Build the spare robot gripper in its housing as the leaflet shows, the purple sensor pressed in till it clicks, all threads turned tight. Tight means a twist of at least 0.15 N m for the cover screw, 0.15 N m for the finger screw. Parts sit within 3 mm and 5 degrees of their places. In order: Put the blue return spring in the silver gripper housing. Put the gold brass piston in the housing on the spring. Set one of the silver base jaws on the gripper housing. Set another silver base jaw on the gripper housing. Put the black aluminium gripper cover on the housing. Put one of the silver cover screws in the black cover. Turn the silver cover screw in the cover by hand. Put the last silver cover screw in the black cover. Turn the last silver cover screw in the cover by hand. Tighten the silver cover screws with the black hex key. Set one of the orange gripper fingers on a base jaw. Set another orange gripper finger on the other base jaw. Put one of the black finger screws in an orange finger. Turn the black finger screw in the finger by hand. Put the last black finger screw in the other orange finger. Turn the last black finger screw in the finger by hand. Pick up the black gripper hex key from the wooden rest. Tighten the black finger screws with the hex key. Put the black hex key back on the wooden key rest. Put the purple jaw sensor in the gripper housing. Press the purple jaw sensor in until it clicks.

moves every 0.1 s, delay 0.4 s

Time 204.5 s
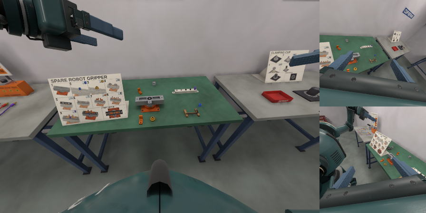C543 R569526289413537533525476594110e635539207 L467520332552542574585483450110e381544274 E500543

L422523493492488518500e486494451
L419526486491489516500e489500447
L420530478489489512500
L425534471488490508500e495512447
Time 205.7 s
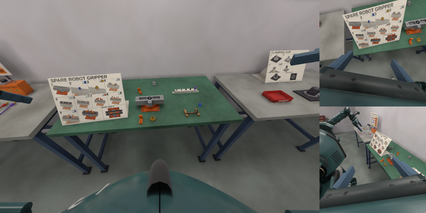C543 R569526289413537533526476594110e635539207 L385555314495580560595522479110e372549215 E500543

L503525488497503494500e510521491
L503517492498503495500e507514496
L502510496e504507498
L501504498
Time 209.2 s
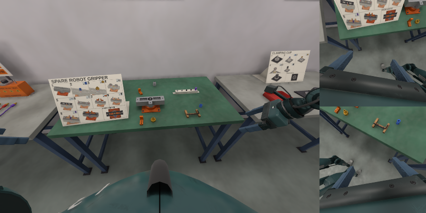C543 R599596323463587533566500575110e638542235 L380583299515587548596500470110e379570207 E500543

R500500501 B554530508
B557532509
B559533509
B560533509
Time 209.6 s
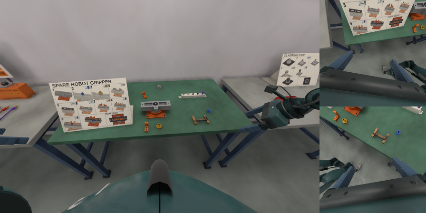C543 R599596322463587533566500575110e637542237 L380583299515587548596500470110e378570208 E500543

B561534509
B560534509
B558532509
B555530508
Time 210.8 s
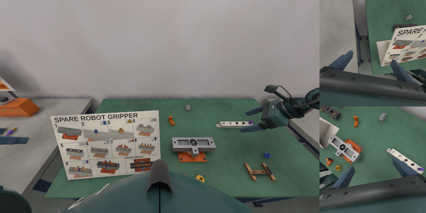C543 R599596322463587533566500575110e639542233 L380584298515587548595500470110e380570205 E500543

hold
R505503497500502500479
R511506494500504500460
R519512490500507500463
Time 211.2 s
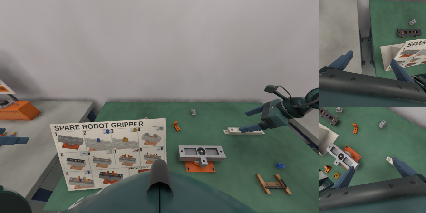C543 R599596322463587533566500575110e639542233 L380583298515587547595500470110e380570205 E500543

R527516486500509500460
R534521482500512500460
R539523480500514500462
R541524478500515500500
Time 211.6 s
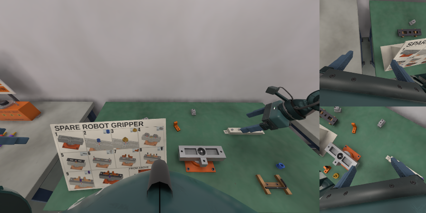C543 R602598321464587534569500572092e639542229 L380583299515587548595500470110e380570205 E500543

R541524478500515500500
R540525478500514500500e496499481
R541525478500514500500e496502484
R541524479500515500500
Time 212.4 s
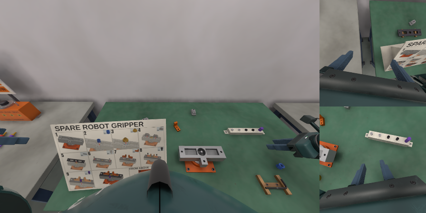C543 R632616304479587545591500542041e636539212 L380584299515587548595500470110e380570205 E500543

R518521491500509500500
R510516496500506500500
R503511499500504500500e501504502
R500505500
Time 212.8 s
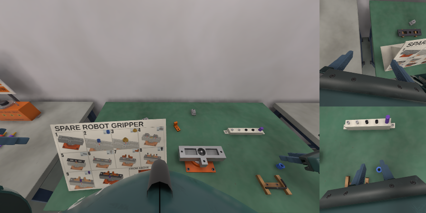C543 R650629295491587548598500518041e636539210 L380584299515587548595500470110e380570205 E500543

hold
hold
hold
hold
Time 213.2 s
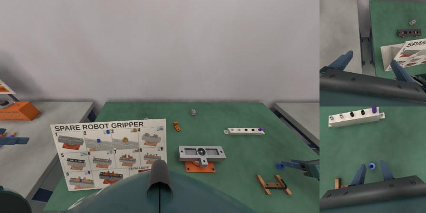C543 R653635293494587549599500511041e636541211 L380584299515587548595500470110e380570205 E500543

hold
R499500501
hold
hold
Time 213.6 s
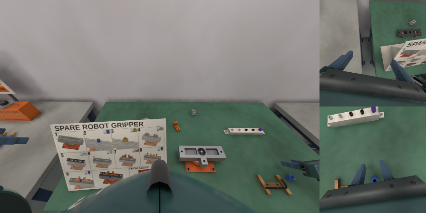C543 R653635293495587549599500510041e636541211 L380583299515587548595500470110e380570206 E500543

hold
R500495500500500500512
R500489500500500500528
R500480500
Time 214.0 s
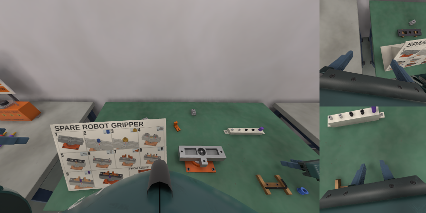C543 R653635293495587549599500510041e636541211 L380583299515587548595500470110e380570206 E500543

R500472500500500500514
R500467500
R500468500
R500475500
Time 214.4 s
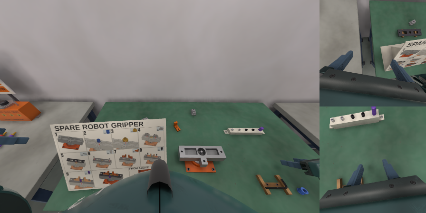C543 R653630293495587549599500510065e635539209 L380583299515587548595500470110e380570206 E500543

R500483500
R500491500
hold
hold
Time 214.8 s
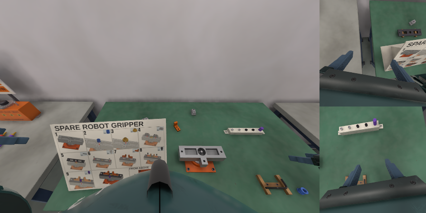C543 R653618293495587550599500510070e634536205 L380583299515587548595500470110e380570206 E500543

hold
E492500
E470500
E445500
E433500
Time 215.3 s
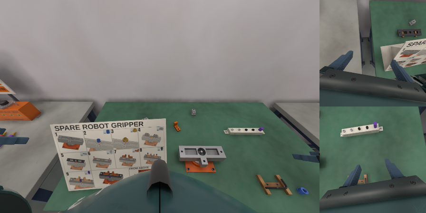C543 R653615293495587550599500510070e633535203 L380583299515587548595500470110e380570206 E500543

E443500
hold
hold
hold
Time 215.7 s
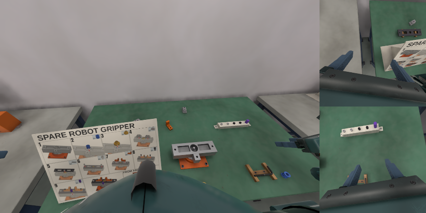C543 R639615318486587548596500528070e635535226 L370583275506587550599500488110e385570184 E490543

hold
hold
hold
hold
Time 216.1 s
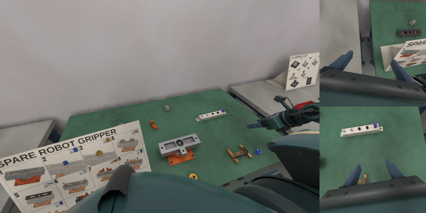C543 R627615334480587546592500539070e634535242 L365583259500587550600500500110e391570170 E483543

R502503495500501500488
R505508488499503499475
R510513479499505499500e498498484
R514518471500507500482e497500480
R516523465500508500500e496498478
R516527464499509500500e496498481
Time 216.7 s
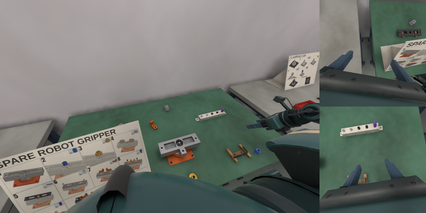C543 R628616332482587546593500537059e634535240 L365583259500587550600500500110e391570170 E483543

R514527470499508500500e498503489
R511524478499507500500e499502494
R506519488499505500500e500501500
R502514495499503500500
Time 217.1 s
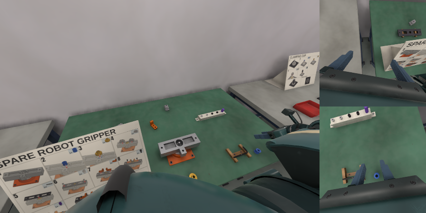C543 R634625318487587547597500526041e633534232 L365583259500587550600500500110e391570170 E483543

R500507499
hold
hold
hold
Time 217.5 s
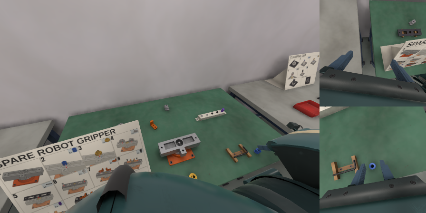C543 R637633311491588547598500518041e633535232 L365582259500587550600500500110e391569170 E483543

R499502500
R498504500501500499500
R498508500
R498511500
R498512500
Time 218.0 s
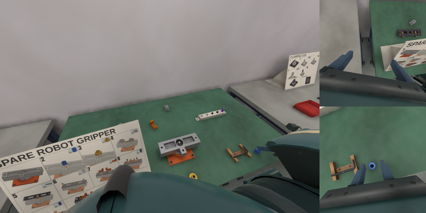C543 R637634311491588547598500518041e633535232 L365582259500587550600500500110e391569170 E483543

R498512500
R499509500
R500506500
hold
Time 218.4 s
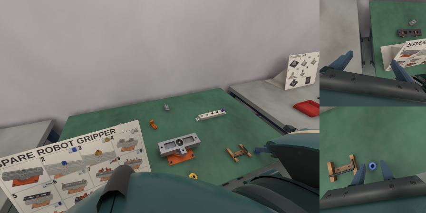C543 R636637311492588547598499518041e633536234 L365582259500587550600500500110e391569170 E483543

R500501500
hold
R500500500500500500460
hold
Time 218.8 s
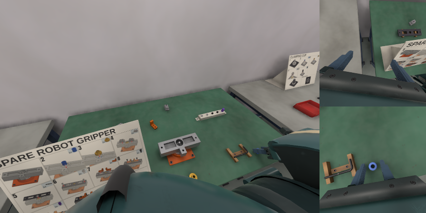C543 R636641311492588547598499518041e634537236 L365582259500587550600500500110e391569170 E483543

hold
hold
hold
hold
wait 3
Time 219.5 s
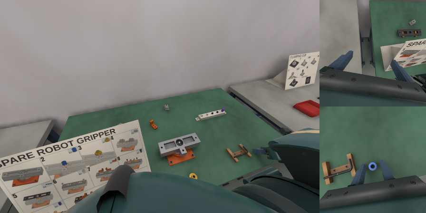C543 R636641311492588547598499518040e634537236 L365582259500587550600500500110e391569170 E483543

hold
hold
hold
R499496500
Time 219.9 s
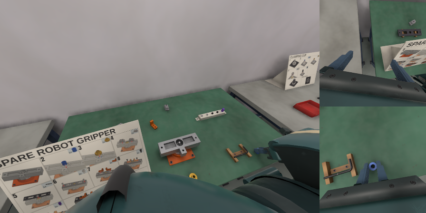C543 R636641311492588548598499518022e634537236 L365582259500587550600500500110e391569170 E483543

R498491500
R492484500500497500500
R484479500500494500500
R473474501500491500500e497487489
R464471501500487501500
R457470502500484501500
R453472501500483500500
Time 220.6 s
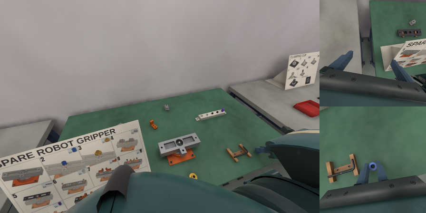C543 R634638311491588547598499520022e633535235 L365582259500587550600500500110e391569170 E483543

R451472502500483500500
R450474502500482501500e499496499
R449479501500482501500e501500503
R448484501501482501500e503501510
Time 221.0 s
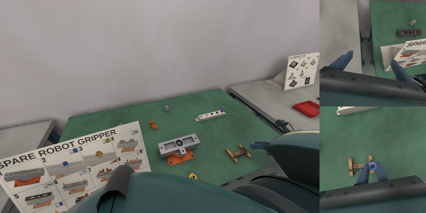C543 R620627312483588545593500537022e632530231 L365584259500587550600500500110e392570170 E483543

R446490501500482501500e505504521
R445496501500482500500e506508530
R444499501500483500500e506512536
R444499501500483501500e505515540
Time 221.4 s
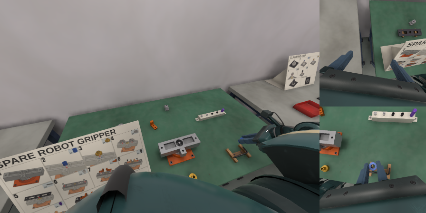C543 R599615313472588539580499560022e632527231 L365583259500587550600500500110e392570170 E483543

R444499501500482501500e502519546
R444500501500482501500e499522550
R444500500500483500500
R445500500500483500500
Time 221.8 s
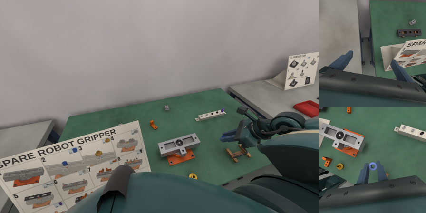C543 R572613313462588529559499581022e634532248 L365583259500587550600500500110e391570170 E483543

R449502500500483501500
R455505500500484501500
R465509499501486500500
R476511499501489500500
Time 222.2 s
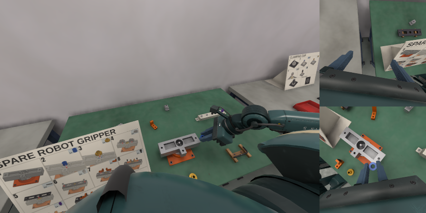C543 R548613314455588517535499594022e632542271 L365583259500587550600500500110e391570170 E483543

R488511499500493501500
R496509500500496500500
R499505500500498500500
hold
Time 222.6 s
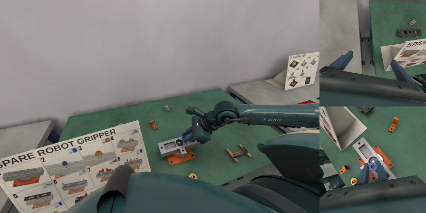C543 R532615314453588508515499599022e626548285 L365583259500587550600500500110e391570170 E483543

hold
hold
R501500500
R502501501500500499500
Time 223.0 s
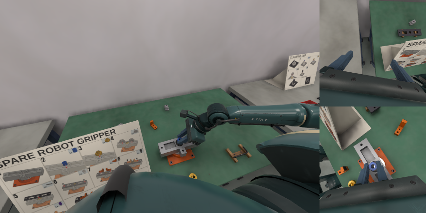C543 R529619314452587504508499600022e623551289 L365583259500587550600500500110e391570170 E483543

R502501502
R502501502499500499500
R501501501
R501503500
R500506500
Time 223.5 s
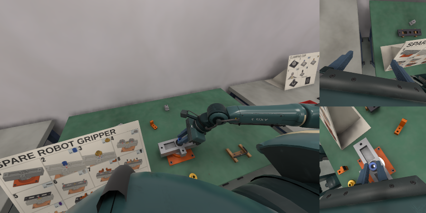C543 R529619314453588504508499600022e623551289 L365583259500587550600500500110e391570170 E483543

R500508500
R500508500
R500508500
R500507500
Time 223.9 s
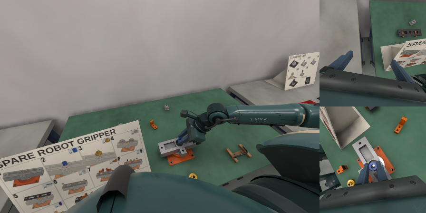C543 R530620315453588503508500600022e623551290 L365583259500587550600500500110e391570170 E483543

R500504500
hold
hold
R500500500500500500513
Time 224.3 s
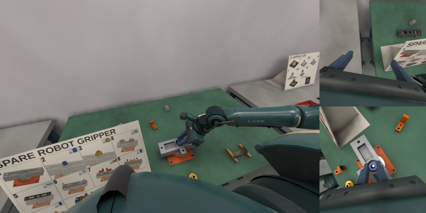C543 R530624315453588503508500600022e622552290 L365583259500587550600500500110e391570170 E483543

hold
hold
hold
hold
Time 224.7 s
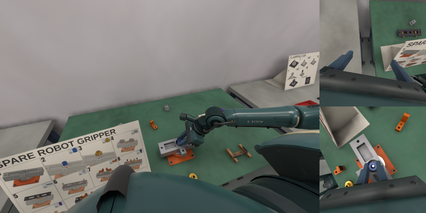C543 R530624315453588503508500600022e622553290 L365583259500587550600500500110e391570170 E483543

hold
R501496500
R501492499500499500500
R502489494500496500500
R504489488500493499500
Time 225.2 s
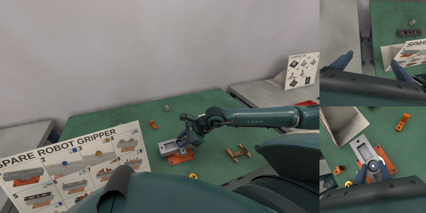C543 R530624315453588503508500600034e622553290 L365583259500587550600500500110e391570170 E483543

R508490481500490499500
R510493475500486499500
R512497470501483499500
R513500467501482498500
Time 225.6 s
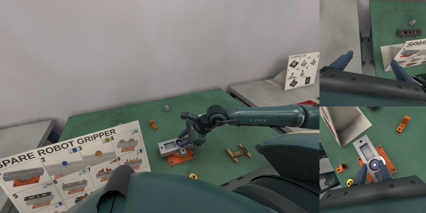C543 R530621313453588502504500600034e623551289 L365583259500587550600500500110e391570170 E483543

R514504466500482498500
R513509466500483499500
R513516468500487499500
R512522470500491499500
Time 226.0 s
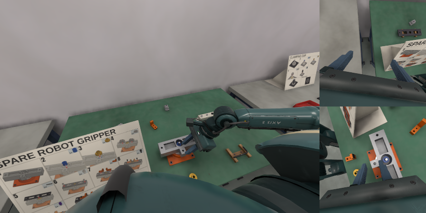C543 R535618300456589491479499598034e627548282 L365583259500587550600500500110e391570170 E483543

R509525476500495500500
R507524482
R504519490
R501513496
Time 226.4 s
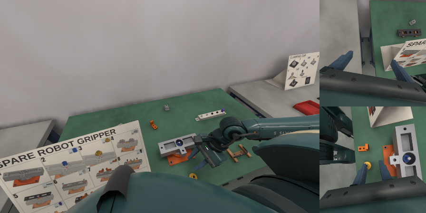C543 R541625286460590483460500591034e629547278 L365583259500587550600500500110e391570170 E483543

R500506499
hold
hold
hold
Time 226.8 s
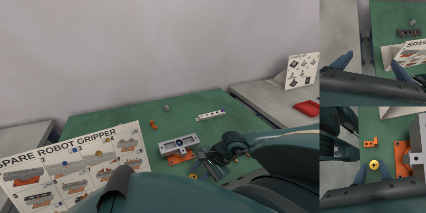C543 R543633281460590482458499591034e629548278 L365583259500587550600500500110e391570170 E483543

R500503501
R500506501
R500509501499499500500
R499511500
R499512500
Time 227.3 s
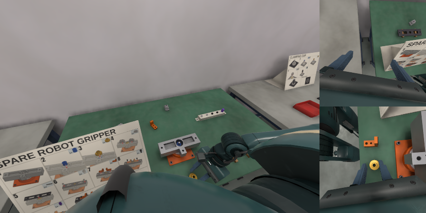C543 R543633281460590482458500591034e629548278 L365583259500587550600500500110e391570170 E483543

R500512500e496504507
R500509501
R500506501
hold
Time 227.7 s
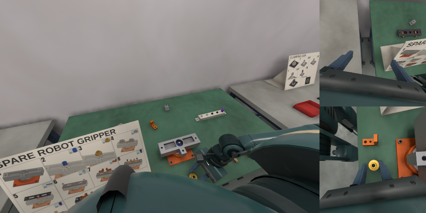C543 R543638281460590481457500590034e628551280 L365583259500587550600500500110e391570170 E483543

hold
hold
R500500501500500500465
hold
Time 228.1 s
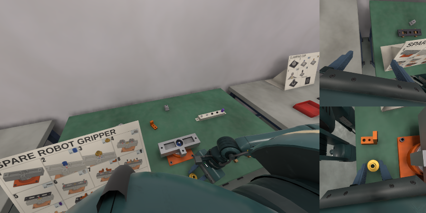C543 R543642281460590481457500590034e627552282 L365583259500587550600500500110e392570170 E483543

hold
hold
hold
hold
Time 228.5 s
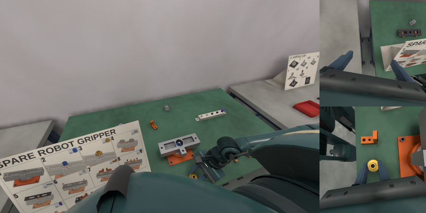C543 R543642281460590481457500590019e627552282 L365583259500587550600500500110e392570170 E483543

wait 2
R500496500
R500490501
R499480504
R497470508
R495462514500501499500
